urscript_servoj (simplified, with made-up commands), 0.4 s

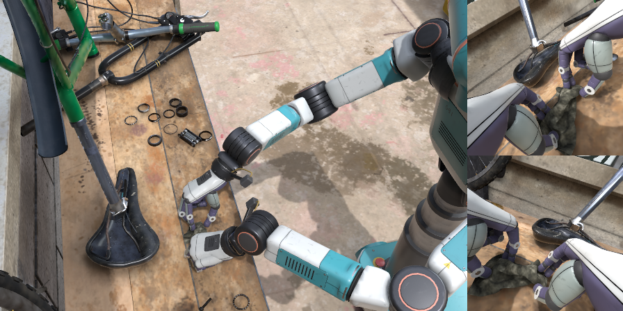R joints 51 20 -40 86 28 -62 48, 685 -44 773, 12 37 -92, 99 -5 11, 21, tips 15 30 122, 24 66 123, 6 66 123, -9 32 78, -19 33 70. L joints 77 29 -78 78 -124 51 -140, 684 46 766, -2 -16 -99, -96 29 -2, 30, tips 16 -25 122, 24 -70 123, 6 -69 123, -9 -31 78, -19 -32 71. Torso joints 286. Camera 774 650 1845, -16 -63 -76, -97 24 0
right: servoj([0.8880, 0.3540, -0.7034, 1.5072, 0.4835, -1.0903, 0.8458])
right: rq_move(198)
right: set_thumb([0.015, 0.030, 0.122])
right: set_index([0.024, 0.066, 0.123])
right: set_middle([0.006, 0.066, 0.123])
right: set_ring([-0.009, 0.032, 0.078])
right: set_little([-0.019, 0.033, 0.070])
left: servoj([1.3451, 0.5023, -1.3700, 1.3586, -2.1574, 0.8837, -2.4502])
left: rq_move(173)
left: set_thumb([0.016, -0.025, 0.122])
left: set_index([0.024, -0.070, 0.123])
left: set_middle([0.006, -0.069, 0.123])
left: set_ring([-0.009, -0.031, 0.078])
left: set_little([-0.019, -0.032, 0.071])
set_torso([0.286])

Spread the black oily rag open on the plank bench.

right: servoj([0.8880, 0.3540, -0.7036, 1.5073, 0.4824, -1.0899, 0.8460])
right: rq_move(232)
right: set_thumb([0.015, 0.036, 0.122])
right: set_index([0.024, 0.058, 0.122])
right: set_middle([0.006, 0.059, 0.123])
right: set_ring([-0.009, 0.031, 0.078])
right: set_little([-0.018, 0.033, 0.071])
left: servoj([1.3401, 0.5151, -1.3715, 1.3832, -2.1654, 0.8887, -2.4361])
left: rq_move(202)
left: set_thumb([0.015, -0.029, 0.122])
left: set_index([0.024, -0.063, 0.123])
left: set_middle([0.006, -0.063, 0.123])
left: set_ring([-0.009, -0.031, 0.077])
left: set_little([-0.018, -0.032, 0.071])
